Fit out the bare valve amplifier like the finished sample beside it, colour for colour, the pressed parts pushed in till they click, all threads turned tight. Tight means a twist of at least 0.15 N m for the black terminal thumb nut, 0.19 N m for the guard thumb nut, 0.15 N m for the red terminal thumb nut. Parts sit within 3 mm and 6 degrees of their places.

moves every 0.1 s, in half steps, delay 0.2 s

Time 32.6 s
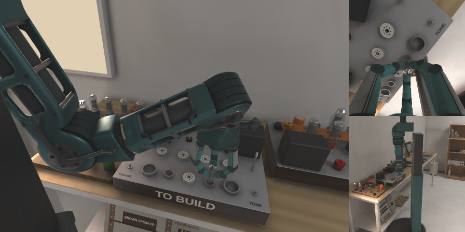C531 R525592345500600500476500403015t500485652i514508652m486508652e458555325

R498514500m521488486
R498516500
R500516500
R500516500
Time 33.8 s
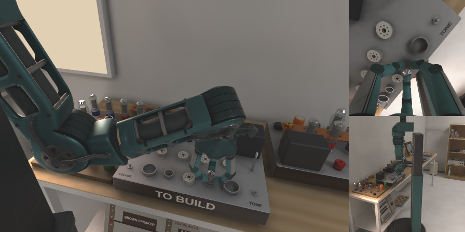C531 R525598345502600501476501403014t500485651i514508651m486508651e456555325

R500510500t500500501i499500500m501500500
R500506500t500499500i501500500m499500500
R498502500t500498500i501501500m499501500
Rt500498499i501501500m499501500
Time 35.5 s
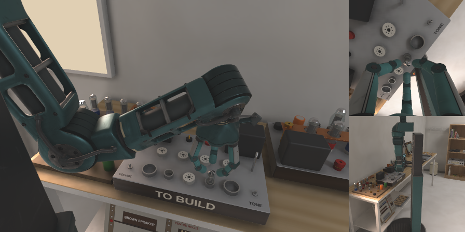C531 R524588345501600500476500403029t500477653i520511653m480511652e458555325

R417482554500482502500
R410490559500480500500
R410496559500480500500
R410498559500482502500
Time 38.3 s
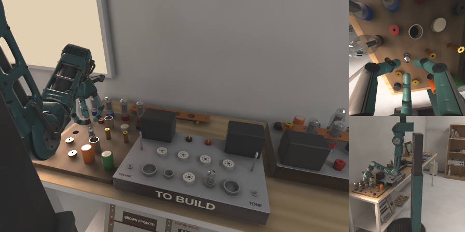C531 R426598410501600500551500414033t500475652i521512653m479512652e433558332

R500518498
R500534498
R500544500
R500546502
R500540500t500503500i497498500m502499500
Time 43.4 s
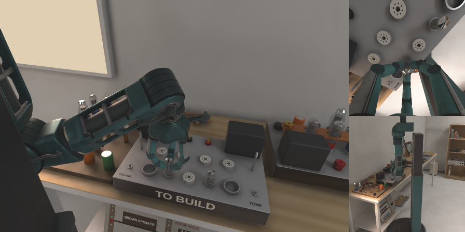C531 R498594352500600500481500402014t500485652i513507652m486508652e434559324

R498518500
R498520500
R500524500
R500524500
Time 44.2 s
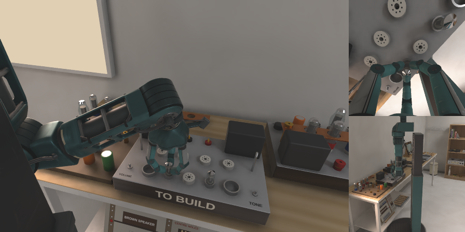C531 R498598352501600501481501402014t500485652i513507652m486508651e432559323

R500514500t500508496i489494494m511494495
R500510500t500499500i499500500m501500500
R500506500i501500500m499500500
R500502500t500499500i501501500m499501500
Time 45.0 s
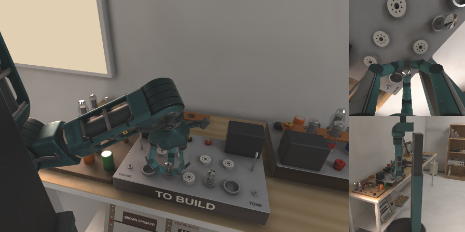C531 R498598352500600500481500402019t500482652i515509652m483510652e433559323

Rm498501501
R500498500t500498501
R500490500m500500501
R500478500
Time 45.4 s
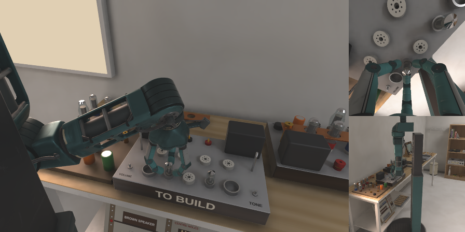C531 R498598352500600500481500402029t500477652i519511652m480512652e433559323

R500458500
R498442502t500498500i503501501m498501500
R486442512500496500500t500494500i506503501m494503500
R471450528500490502500t500494500
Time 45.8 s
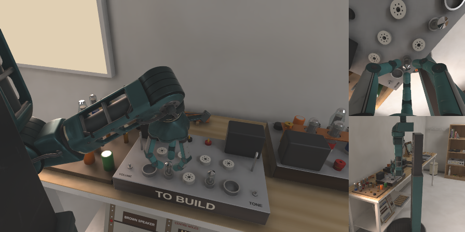C531 R498591352501600500481500402029t500477653i520511652m480512653e434559324

R452462549500484502500
R437474565500480500500
R428486572500478500500
R426492573502476500500
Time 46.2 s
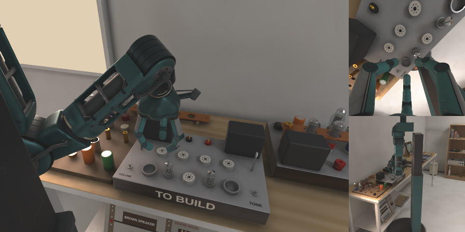C531 R491581360500600500490500401041t500471653i525515653m475515653e436559324

R423496575502476502500
R425500577502476502500
R425504579502474500500
R427506580502474500500
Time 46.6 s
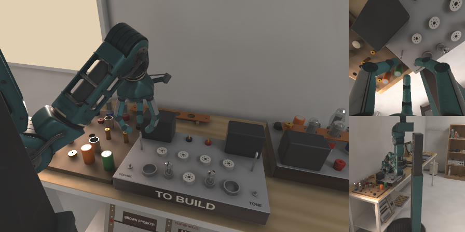C531 R475580376500600499507499400042t500471653i525515653m474515653e433559324

R428510582500474502500
R432514584502472502500
R436518585502470500500
R440522586502470500500
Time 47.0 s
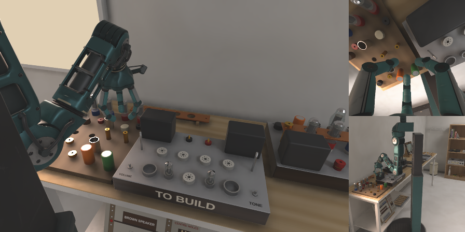C531 R459581393501600499527499404042t500471653i525515653m474515653e435558327

R444526586502470502500
R448528583502472502500
R456532572502474500500
R464534559502478500500
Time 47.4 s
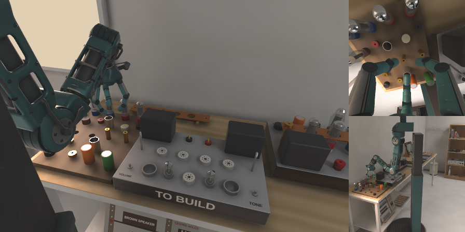C531 R447586412500600499547499412042t500471653i525515653m474515653e437557338

R475534543502486502500
R483534528502492502500
R492526515502494500500
R497518506
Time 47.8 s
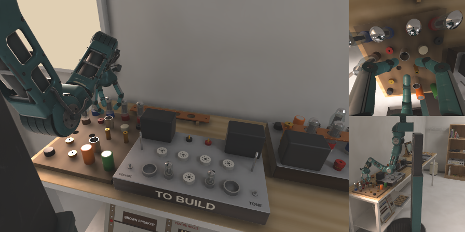C531 R440593423500600499559499419042t500470653i525515653m474515653e437555347

hold
hold
R502500500
hold
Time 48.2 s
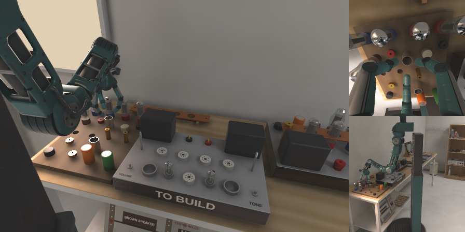C531 R439597424500600500561500420042t500470653i525515653m474515653e437555347

R500502500
R500512500
R500526500
R500540500
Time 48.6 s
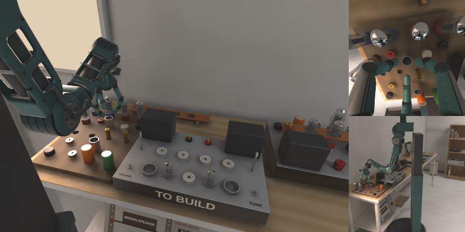C531 R439597424500600500560500420042t500470653i525515653m474515653e437555347

R500548498t500504500i496498500m503498500
R500540498t500506500i494497500m505497500
R500526500
Rt500506500i494497500m505497500
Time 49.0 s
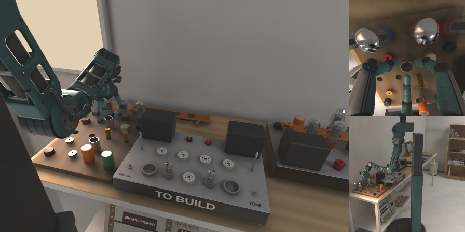C531 R439606424500600500560500420039t500472653i524514653m475514653e437555346

R500504500t500506500i494497500m505497500
Rt500506500i494497500m505497500
Rt500502499i497498498m502499499
Rt500507496i490494494m509495495
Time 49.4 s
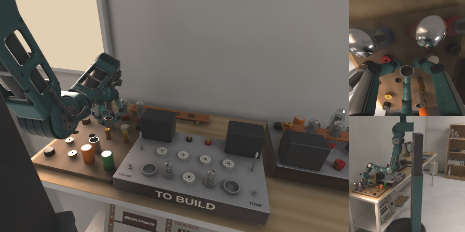C531 R439608424500600500560500420027t500478653i519511654m480511653e437556346

Rt500513494i483490490m516491491
Rt500516492i479488488m520488488
Rm520489489
R500496500
R500488500
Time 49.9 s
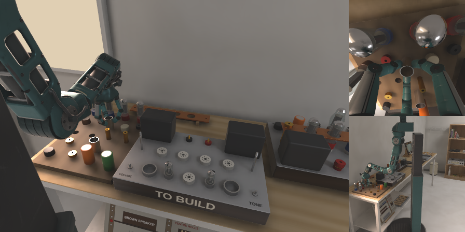C531 R439608424500600500560500420024t500480652i518510653m481511652e437556345

R502478498500502500500
R510460489500506500500
R520446473500510500500
R536440453500518500500
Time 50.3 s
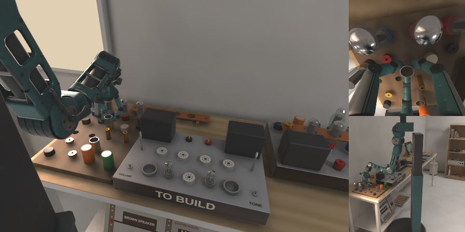C531 R439606424500600500560500420024t500480652i518510653m482511652e437556346

R549440435500526500500
R555444424498530500500
R559448420498530500500
R561452421498530500500
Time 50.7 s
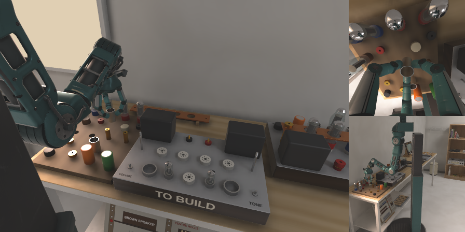C531 R446594415500600501549501413024t500480652i518510653m482511652e437557339

R561454421498530500500
R563456419498532500500
R565458419498532500500
R567466420498530500500
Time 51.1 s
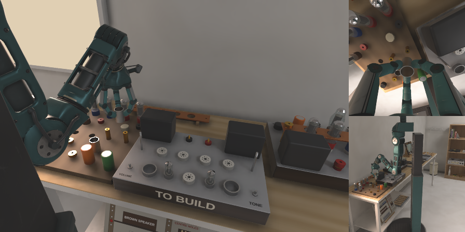C531 R459583397500600501528501404024t500480652i518510653m482511652e436558330

R572474418498530500500
R576484419498530498500
R578492419498530498500
R578500419498530500500
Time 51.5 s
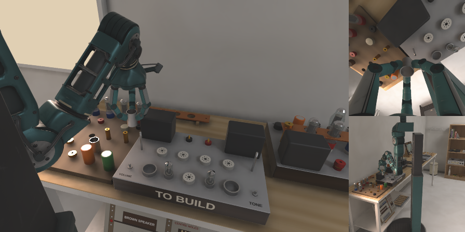C531 R473575380499600501505501400024t500480652i518510653m482511652e436558327

R575508423498528500500
R568516432498526500500
R555522444498522500500
R541528458498514498500
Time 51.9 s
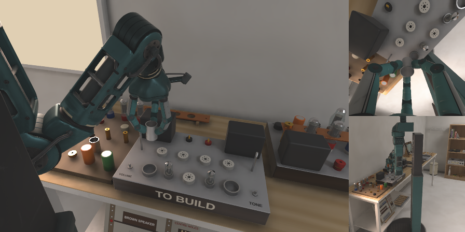C531 R489575362500600501483501401024t500480652i518510653m482511652e438558326

R527532472498510498500
R512528488
R505518497
R502510500
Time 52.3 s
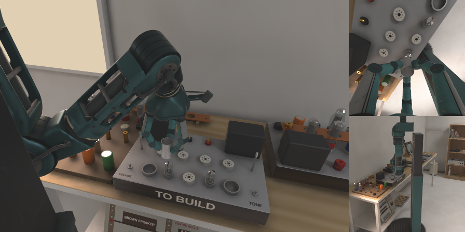C531 R498580353500600500471500404024t500480652i518510653m482511652e438558325

hold
hold
hold
Ri479489489m520490490
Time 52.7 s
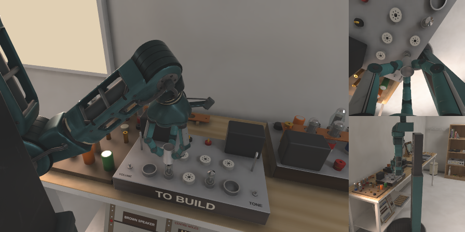C531 R498583352500600500471500404024t500480652i518510653m482511652e437558324

Ri479490489m520490490
Ri479490488m520490489
Ri479490488m520490489
Rt500517491i475487485m524488486
R500502500t500526485i466482475m534482476
R500506500t500528484i463480472m536481473
R500516500t500528483i463480471m536480472
R500526500i463480471m536481472
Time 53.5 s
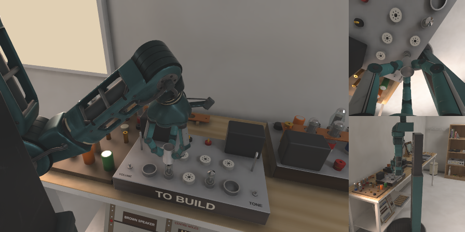C531 R498583352500600500471500404023t500481652i517510652m482511652e437558324

R500530500i463480471m536481472
R498530500i463480471m536481472
R500530500i463480472m536481473
R500528500i463481472m536481473
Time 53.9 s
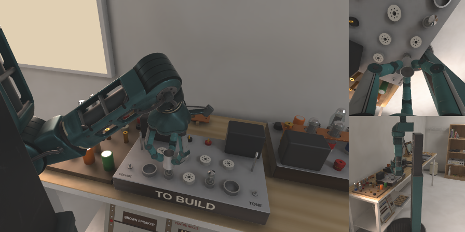C531 R498589352500600500471500404023t500481651i517510652m482510652e435559324

R500522500t500527484i463481471m536481472
R500516500i463481471m536481472
R500514500i463481471m536481472
R500512500i463481471m536481472
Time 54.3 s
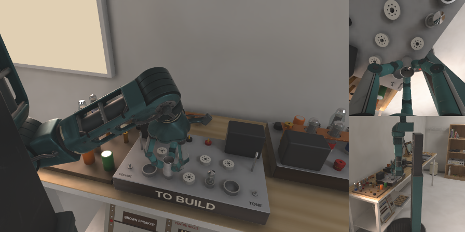C531 R498594352500600500471500404023t500481651i517510652m482510652e432559323

R500512500i463481471m536481472
R500514500i463481471m536481472
R500514500i463481471m536481472
R500512500i463481471m536481472
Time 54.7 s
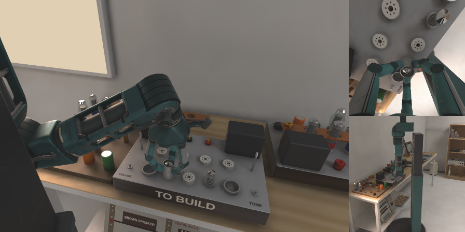C531 R498597352500600500471500404023t500481651i517510652m482510652e431559323

R500516500i463481472m536481473
R500520500i463481472m536481473
R500522500
hold
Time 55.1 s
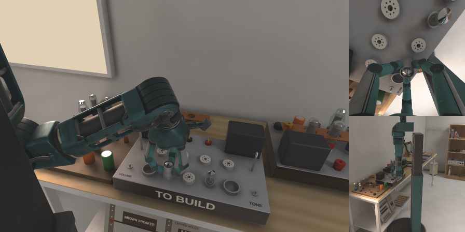C531 R498598352501600500471501404023t500481651i517510652m482510651e431558323

hold
R498510500
R498500500
R500492500
R500480500
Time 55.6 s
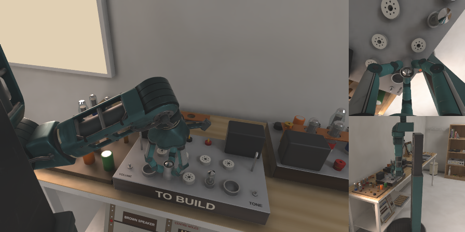C531 R498598352501600500471500404023t500481651i517510652m482510651e431559323

R498458500
R498440500
R500432500
R506432499
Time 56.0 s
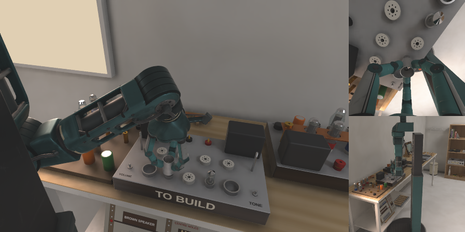C531 R498592352500600500471500404023t500481651i517510652m482510651e432559323

R527446494
R549466487
R570482481
R584494479
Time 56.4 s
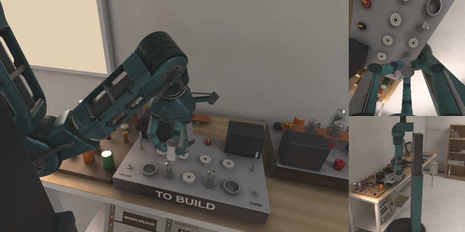C531 R502579351500600500471500404023t500481651i517510652m482510651e441558325

R582504481
R572512483
R551518486
R532524491
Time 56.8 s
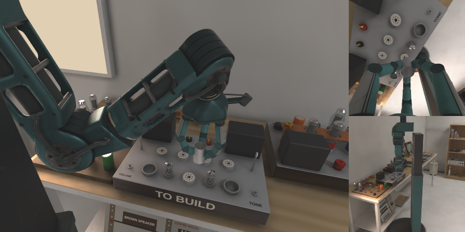C531 R519578347500600500471500404023t500481651i517510652m482510651e456555325

R515522496
R504516499
R500508500
hold
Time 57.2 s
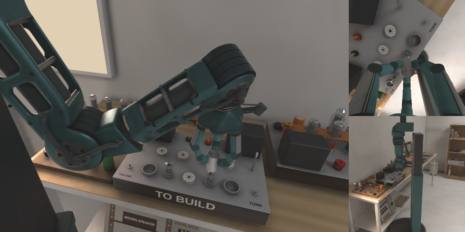C531 R525583345500600500471500404023t500481651i517510652m482510651e461554325

hold
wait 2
R500504500500500498500
R500508500
R500516500498500498500
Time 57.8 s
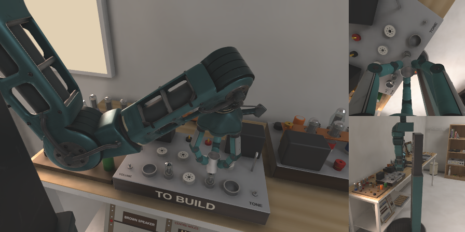C531 R525583345500600500471500404023t500481651i517510652m482510651e460554325

R500524500
R498530502500500500500
R500530502
R500530500
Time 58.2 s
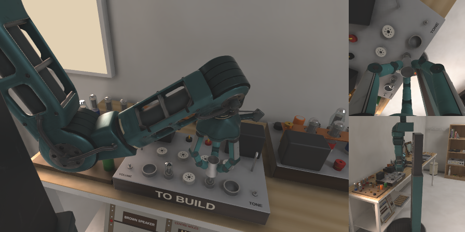C531 R525587345502600499471500404023t500481651i517510652m482510651e458555325

R500528500
R500522500
R500516500
R500514500
